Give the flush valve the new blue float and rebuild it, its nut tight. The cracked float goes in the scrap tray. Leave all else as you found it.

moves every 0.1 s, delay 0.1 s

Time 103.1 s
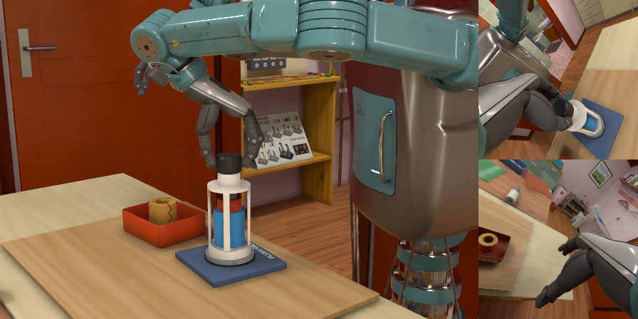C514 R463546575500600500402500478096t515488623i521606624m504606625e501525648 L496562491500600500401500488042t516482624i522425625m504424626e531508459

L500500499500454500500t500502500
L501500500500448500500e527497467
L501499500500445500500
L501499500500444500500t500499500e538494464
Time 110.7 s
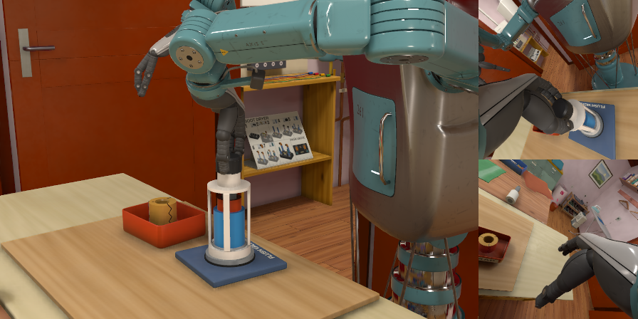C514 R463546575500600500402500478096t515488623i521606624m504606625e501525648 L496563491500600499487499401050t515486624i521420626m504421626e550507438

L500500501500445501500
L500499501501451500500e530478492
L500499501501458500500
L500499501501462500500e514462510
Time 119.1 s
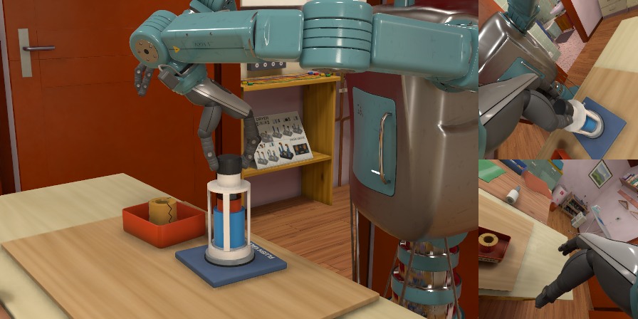C514 R464546575500600500402500478096t515488623i521606624m504606625e501525648 L496563491500600500404500473034t518478624i520429626m503430625e532512456

L500501500500494500500t500502500i499499500m500499500
L500499500500495500500t500502500i499498500m500498500
L500493500500497500500t499506500i500494500m500494500
L500485500500498500500t498509500i501489500m501489500
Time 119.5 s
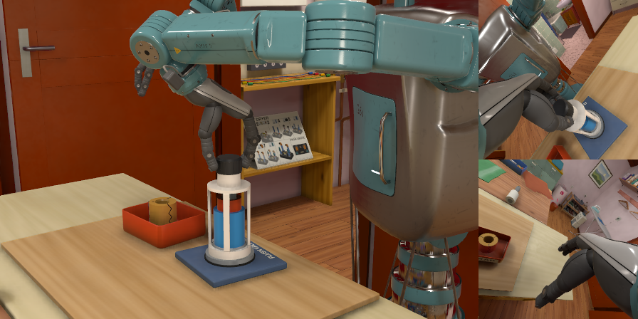C514 R464546575500600500402500478096t515488623i521606624m504606625e501525648 L496563491500600500406500465039t518481625i519427626m503428625e533512455

L500475500500496500500t498513500i501487499m501485500e503487500
L502469498500492500500t498512500i501488499m501487500e506483497
L506470494499487500500e512483490
L510474491500484500500t499503500i501497500
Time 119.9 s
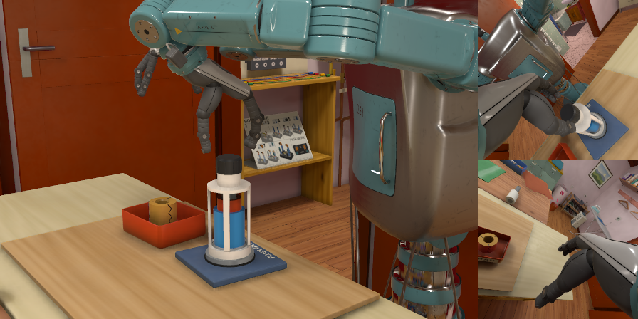C514 R463546575500600500402500478096t515488623i521606624m504606625e501525648 L497552490500600500410500457069t516495625i520411625m504411625e536506453

L513478487500482500500
R500500500 L516480484500482500500
L518484482500483500500
L518487483500484500500
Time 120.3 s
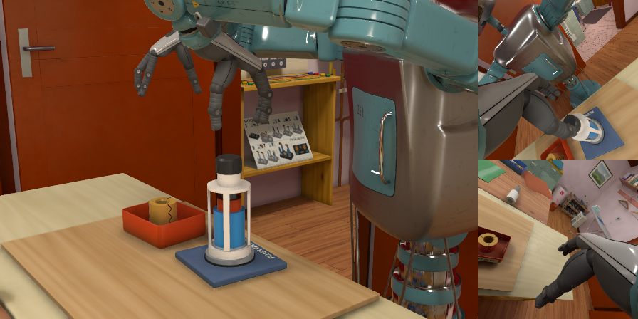C514 R463546575500600500402500478096t515488623i521606624m504606625e501525648 L501544486500600499422499438072t515497625i521410625m504410625e543503446

L514491486500487500500
L509494491501492500500
L504497496500496499500
hold
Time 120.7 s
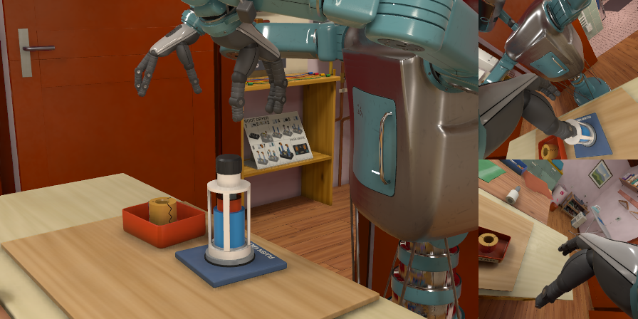C514 R464546575500600500402500478096t515488623i521606624m504606625e501525648 L508539480500600500435500424072t515497625i521410625m504410625e552503438

L500500500500500500500
hold
hold
hold
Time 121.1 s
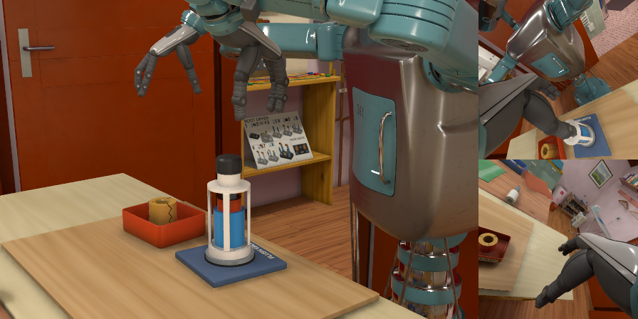C514 R463546575500600500402500478096t515488623i521606624m504606625e501525648 L508539480500600500435500424072t515497625i521410625m504410625e552503437

hold
hold
hold
hold
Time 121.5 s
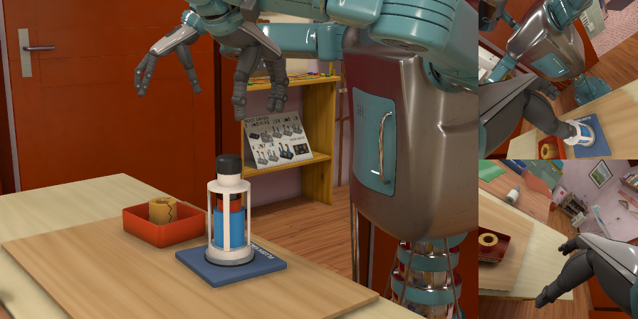C514 R463546575500600500402500478096t515488623i521606624m504606625e501525648 L508539480500600500435500424072t515497625i521410625m504410625e552503438

hold
hold
hold
hold
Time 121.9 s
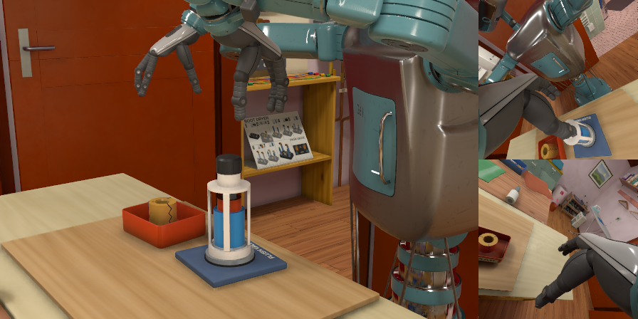C514 R463546575500600500402500478096t515488623i521606624m504606625e501525648 L508539480500600500435500424072t515497625i521410625m504410625e552503437

done
